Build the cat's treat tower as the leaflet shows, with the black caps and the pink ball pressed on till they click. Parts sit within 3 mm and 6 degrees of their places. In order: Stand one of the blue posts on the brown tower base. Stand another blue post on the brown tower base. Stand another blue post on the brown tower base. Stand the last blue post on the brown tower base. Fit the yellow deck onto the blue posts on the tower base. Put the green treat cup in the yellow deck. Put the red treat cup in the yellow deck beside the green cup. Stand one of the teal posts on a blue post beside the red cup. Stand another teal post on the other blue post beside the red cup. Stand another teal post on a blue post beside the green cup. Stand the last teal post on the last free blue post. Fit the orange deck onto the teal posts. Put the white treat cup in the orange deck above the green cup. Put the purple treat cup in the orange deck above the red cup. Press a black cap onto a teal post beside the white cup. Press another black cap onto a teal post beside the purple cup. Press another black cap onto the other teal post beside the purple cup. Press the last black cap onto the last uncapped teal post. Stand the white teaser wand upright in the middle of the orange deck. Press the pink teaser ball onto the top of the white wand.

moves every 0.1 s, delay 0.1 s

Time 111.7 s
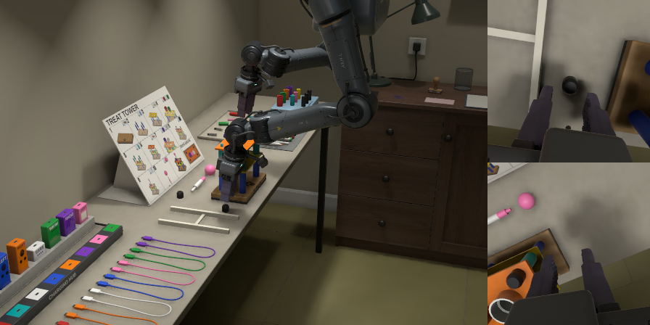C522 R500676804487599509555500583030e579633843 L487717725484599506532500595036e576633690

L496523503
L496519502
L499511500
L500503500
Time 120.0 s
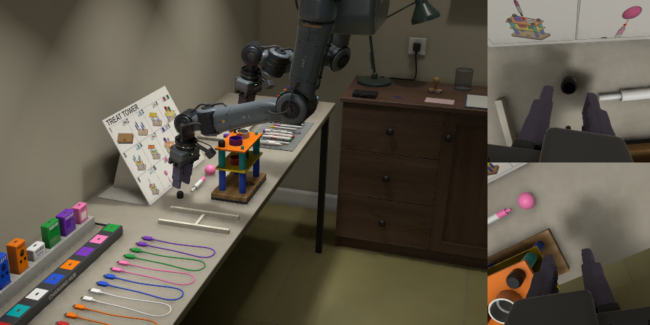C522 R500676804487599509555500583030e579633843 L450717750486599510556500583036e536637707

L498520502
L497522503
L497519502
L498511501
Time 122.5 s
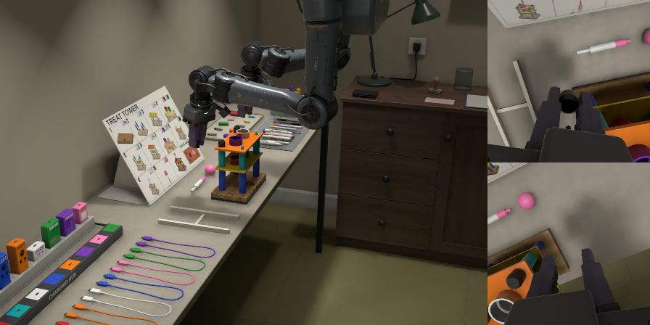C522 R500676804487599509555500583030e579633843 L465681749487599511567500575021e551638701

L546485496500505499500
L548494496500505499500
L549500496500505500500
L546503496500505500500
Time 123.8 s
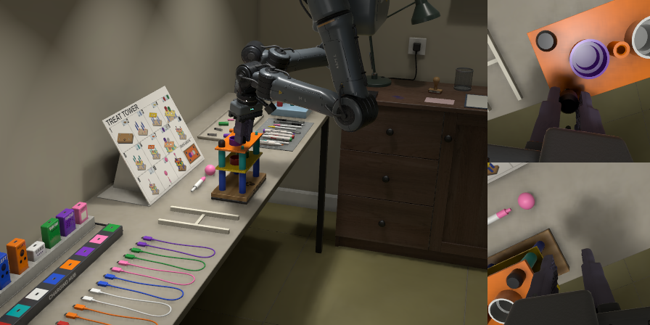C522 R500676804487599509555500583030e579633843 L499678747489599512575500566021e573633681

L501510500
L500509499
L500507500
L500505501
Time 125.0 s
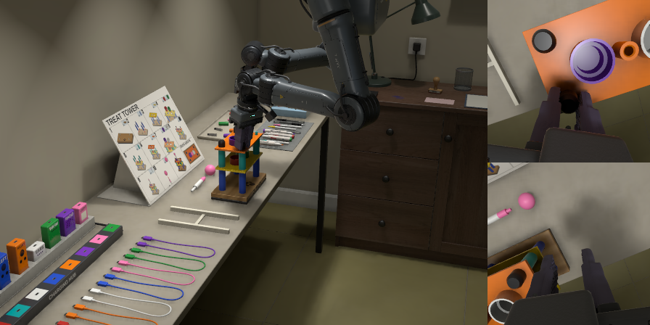C522 R500676804487599509555500583030e579633843 L499683746488598514575500566021e574632679

L502511499
L502507499
L501503499
L501502499
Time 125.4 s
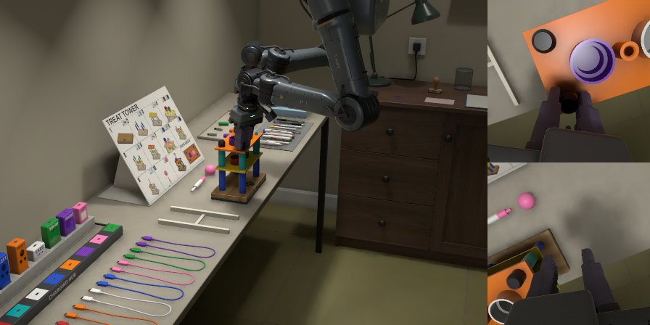C522 R500676804487599509555500583030e579633843 L499684747487598514575500566021e574632679

hold
hold
L501502500500500499510
L501502500499500499509
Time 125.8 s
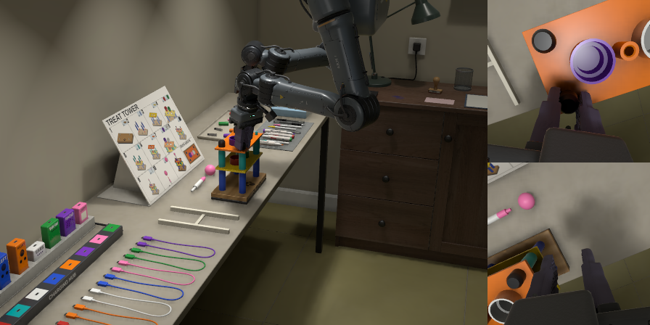C522 R500676804487599509555500583030e579633843 L499683747488598514575500566021e574632679

hold
hold
L500498500
L499490499
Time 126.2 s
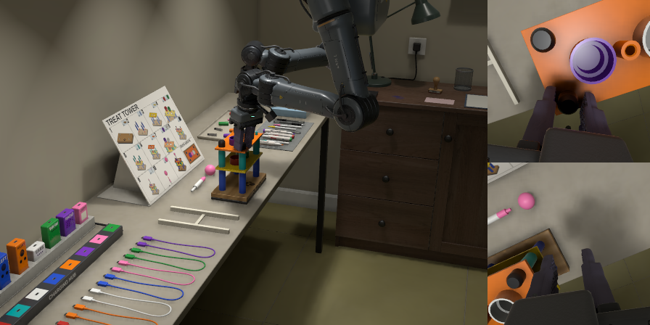C522 R500676804487599509555500583030e579633843 L499684746489598513575500566030e573632679

L498481496
L494477487
L489479476
L486490469500500500500
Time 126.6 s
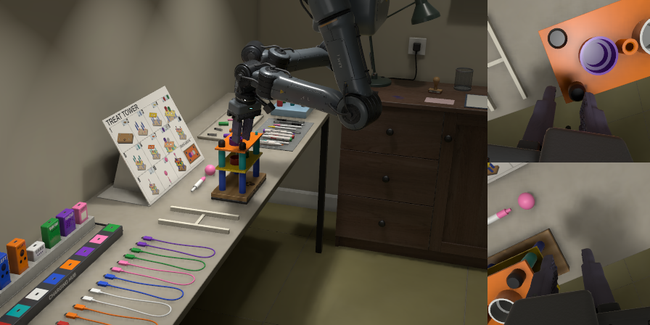C522 R500676804487599509555500583030e579633843 L497676742488598513575500566030e576632682

L485501467
L488506473
L492507482
L496505491
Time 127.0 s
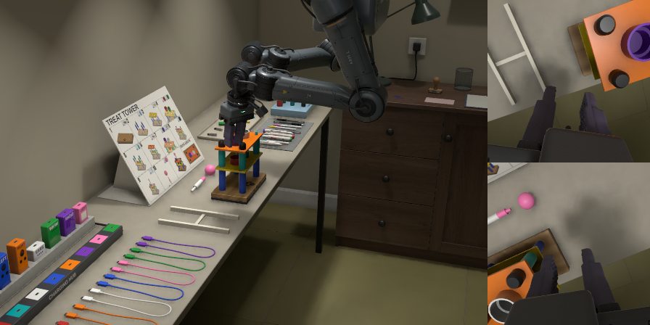C522 R500676804487599509555500583030e579633843 L492676730489598514575499566030e584631695

hold
hold
hold
R491506509 L495494508499503500496
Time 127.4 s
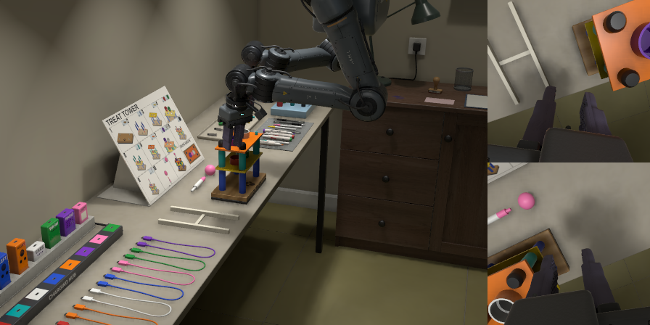C522 R500676804487599509555500583030e579633843 L491677729488598513575500566030e584631697

R482512520500500500506 L490489518498507500500
R474517527 L483492528497511500500
R470521532 L480498536497515500500
R469523535501500501500 L477500540497517500500
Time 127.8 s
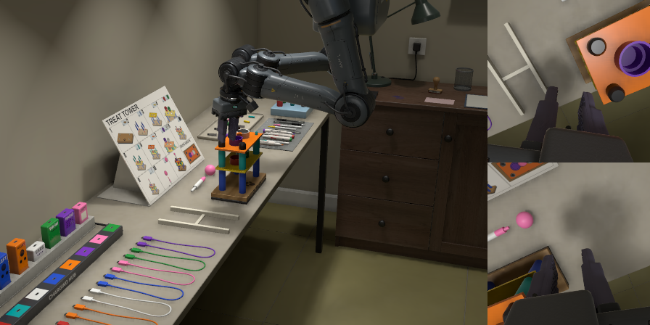C522 R492682813487599509555500583030e579636835 L486674738490599511583502556026e575634694

R469522535501499501500 L477501541497517500500
R473519530500494501500 L478505540497517500500
R476516525500488502500 L479511538497517499500
R480515522500485503500 L482520534497517499500
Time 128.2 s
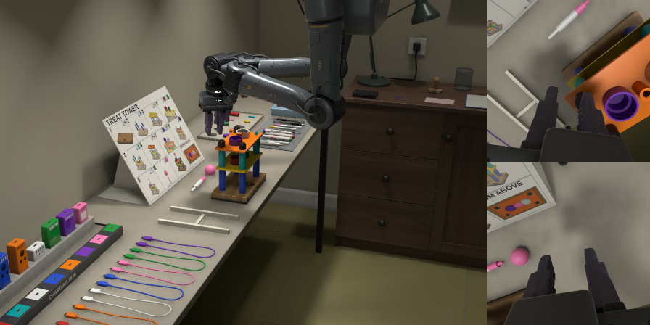C522 R479691827486599508550501587036e574637818 L475675755493599508595504532026e555638701

R480513521500483504500 L484528530497517499500
R480513519500482505500 L487535525497517499500
R480512520501482505500 L489539521498517499500
R480512520501483505500 L490541517498517499500
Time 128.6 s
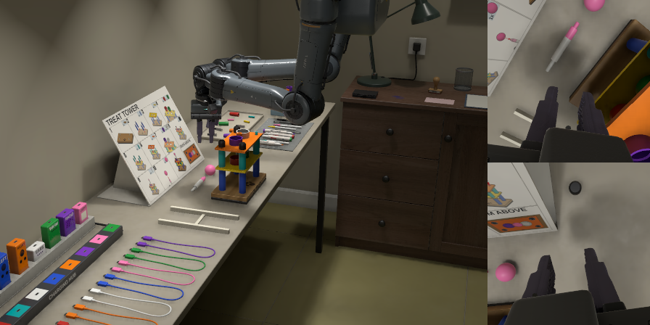C522 R470698836479598502525503597036e568636810 L469689768496600504600503505026e541638708

R480513519501483505500 L491542515498517499500
R480515517501483505500 L492542515498517499500
R482518516501483505500 L493541514498517499500
R483521512502483505500 L495534509499513499500
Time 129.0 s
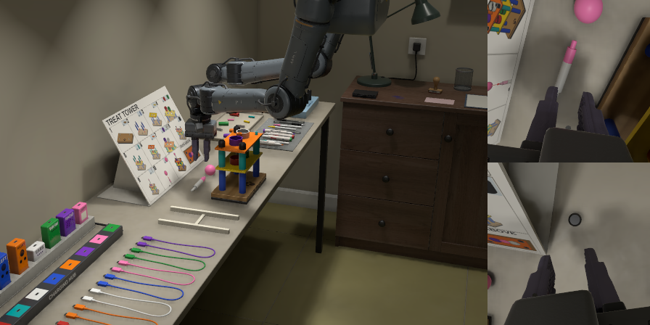C522 R461704844472596497499503600036e560633811 L465707775499600501598501479026e529635712

R484523509502485505500 L497525504500507499500
R487523504501491503500 L500513501500503500500
R490522502 L500504500
R494513501
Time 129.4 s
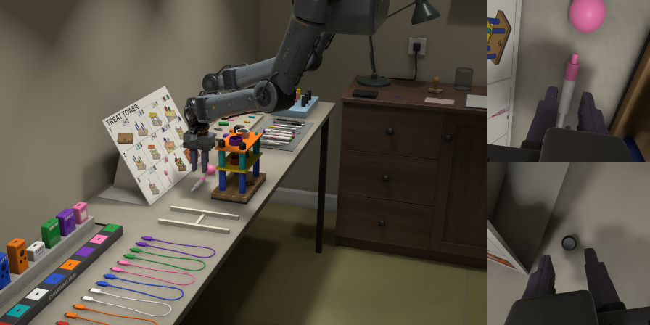C522 R455714847468594493481500598036e551630817 L464716777500600500595500469026e522632715

R498504500 L500500500
hold
hold
R497510499500499501500 L501512500
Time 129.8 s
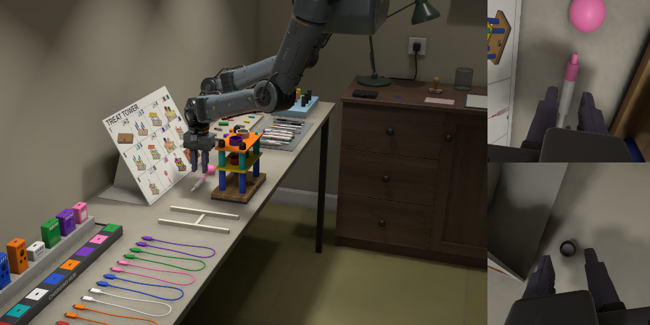C522 R454717847468594494481500598036e548628819 L464717777500600500595500469026e522632715

R493520498 L501524500
R492521499 L500526500
R493517499 L499521501
R497510499 L500512500
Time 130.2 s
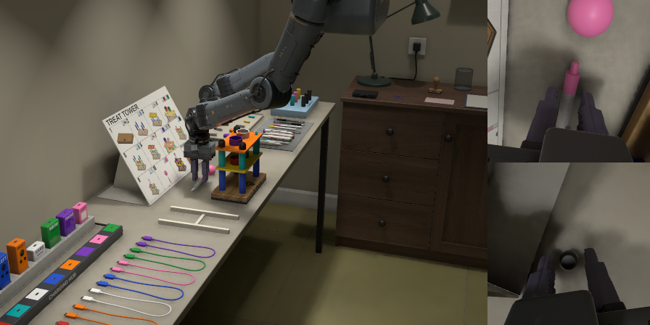C522 R451724847467594493480500598036e542624824 L464726777500600500595500469026e519631717

L501504500
hold
R500500500500500500464 L500500500500501500484
hold
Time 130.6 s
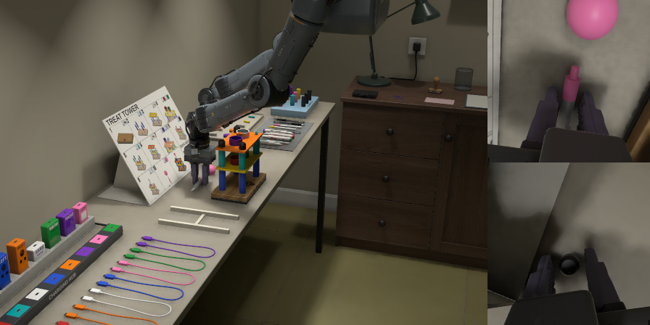C522 R451726846467594493480500598036e539621826 L464728777500600500595500469026e517630719

hold
hold
hold
hold
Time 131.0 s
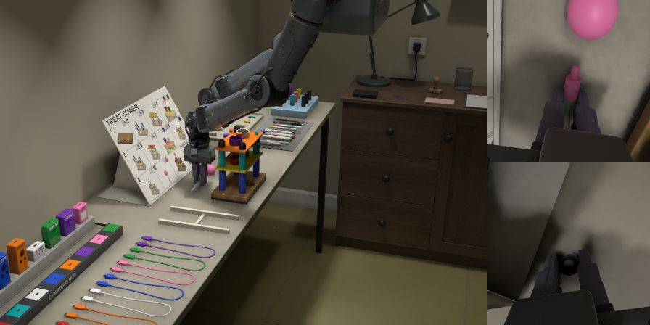C522 R451726846467594493480500598021e538621826 L464728777500600500595500468014e517630719

R501498500 L500498500
R505490500 L500489500500499500495
R510482498 L500479500
R518476493501496498500e532520475 L501475499
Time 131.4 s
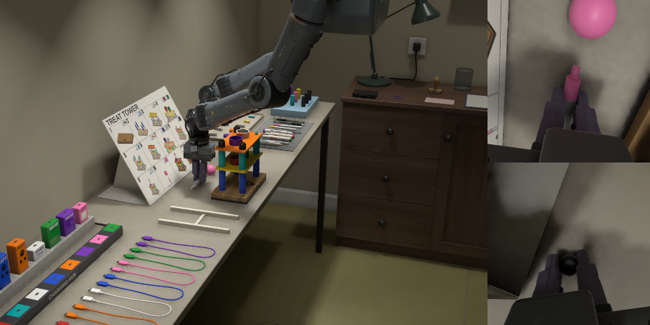C522 R452723847467594493480500598020e542624824 L464724777500600500595500469014e518630718

R526472488502489496500e534518476 L500475499
R531471484502485494500e536517481 L499481499
R534473482503484493500e535514486
R534474480503483493500
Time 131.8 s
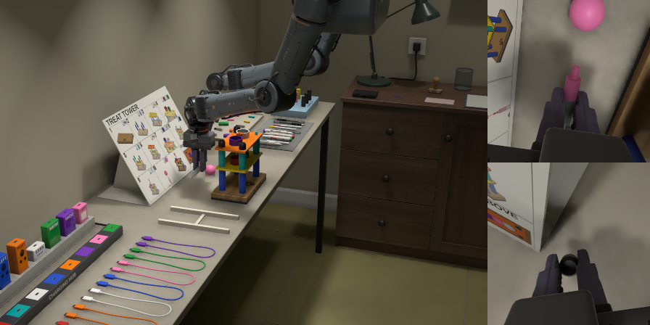C522 R464711841474596492464499593020e557632814 L464715777500600500595500469014e522632715

R533475477503483493500
R532476475502484494500
R531477473502485494500
R530477469500489497500
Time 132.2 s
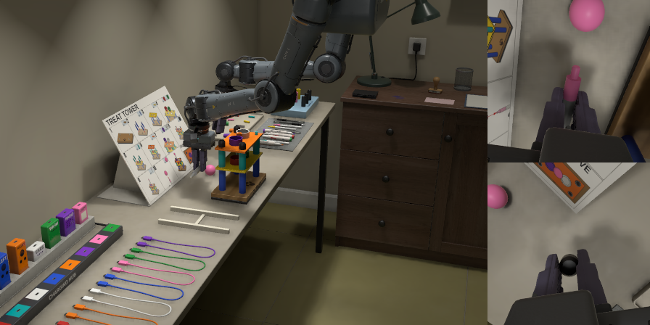C522 R478699831485598491443499582020e571636810 L464715777500600500595500469014e522632715

R529477466498494501500
R527478462497498503500
R525479459497499503500
R523481458497499503500
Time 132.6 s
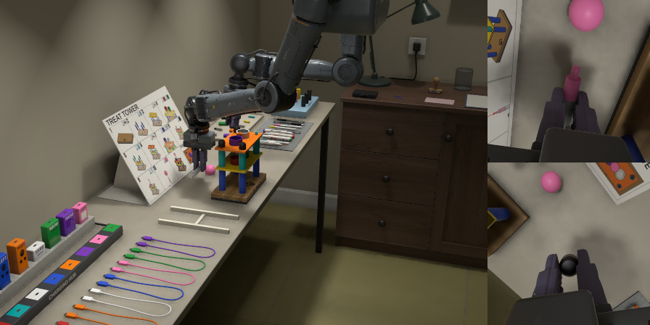C522 R491689816484598488437499577020e586637802 L464715777500600500595500469014e522632715

R522481457496499503500
R522482457496499503500
R521482457497499504500
R521482458497499504500
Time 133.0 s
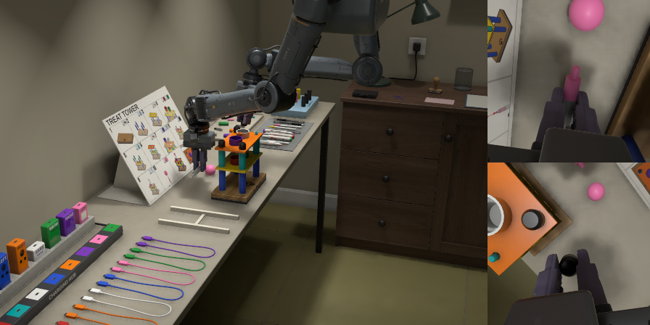C522 R501681797479596483436500576020e600635797 L464715777500600500595500469014e522632715

R521482458496498503500
R517492465497499502500
R511506477498500502500
R505510490
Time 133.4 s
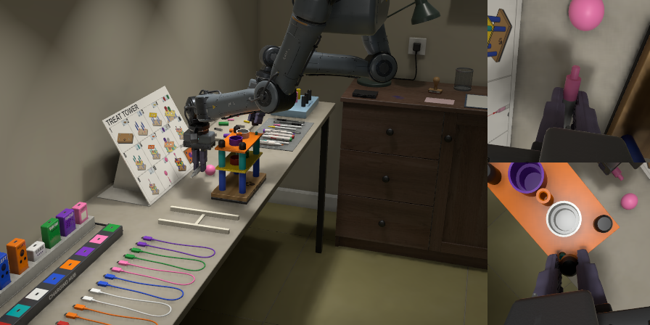C522 R509676780475595479435500576020e611634802 L464715777500600500595500469014e522632715

hold
R500501499
hold
hold
hold
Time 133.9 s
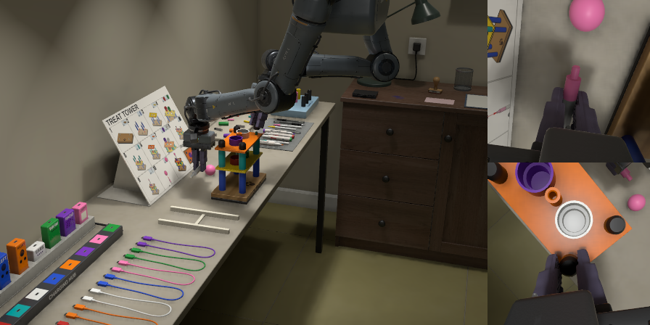C522 R510678779475594478434500576020e613634804 L464715777500600500595500469014e522632715

hold
L500500501
hold
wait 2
R499504500500499500500
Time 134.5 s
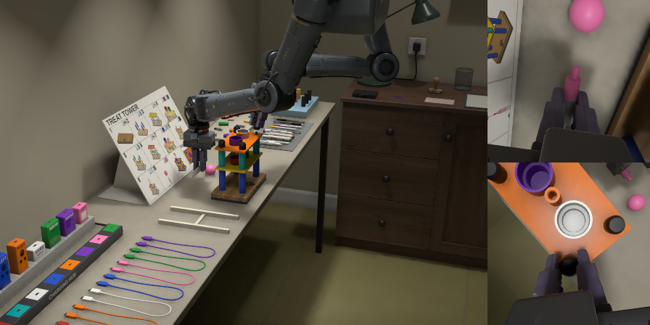C522 R510678779475594478434500576020e613634804 L464715777500600500595500469014e522632715

R499508500
R500509500
R500509500
R500508500
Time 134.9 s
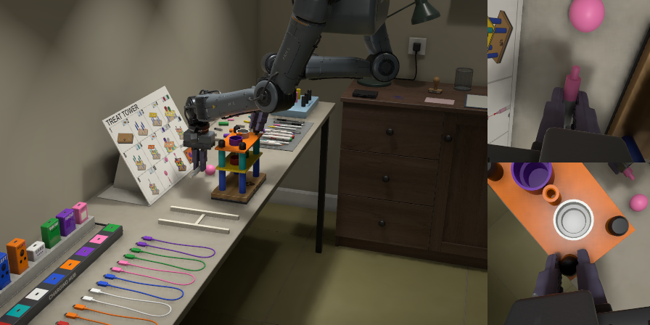C522 R510681779475594478434500575020e613634803 L464715777500600500595500469014e522632715

R500505500
R500503500
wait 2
R501505500
R502508501
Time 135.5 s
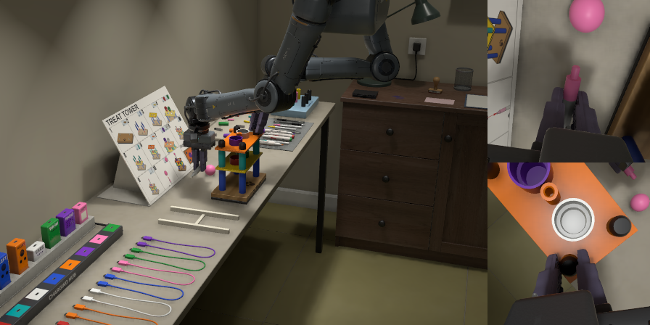C522 R510683779475594478434500575020e613634803 L464715777500600500595500469014e522632715

R502511501
R502512500 L501500500
hold
hold
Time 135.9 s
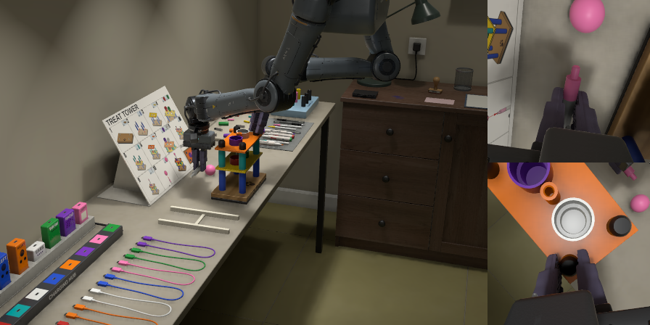C522 R510683779474594477434500575020e614633802 L464715777500600500595500469014e522632715

R501507500
R501503500
R500502500
hold
hold
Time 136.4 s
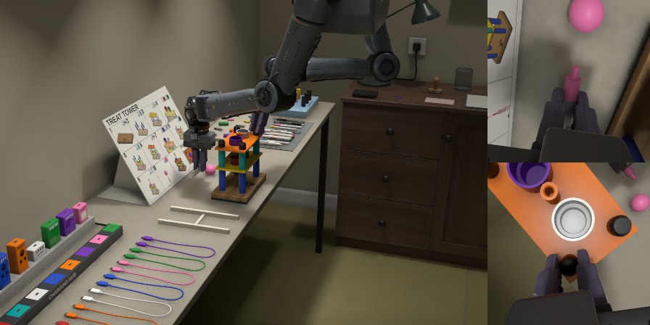C522 R510683779474594478434500575020e614634803 L464715777500600500595500469014e522632715

R501502500500500499510
hold
hold
hold
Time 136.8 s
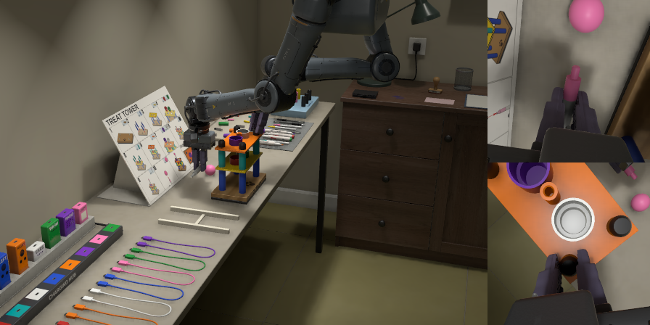C522 R510683779475594478434500575020e613633802 L464715777500600500595500469014e522632715

hold
hold
R499498501 L500498500
R500486504 L500491500502498502500
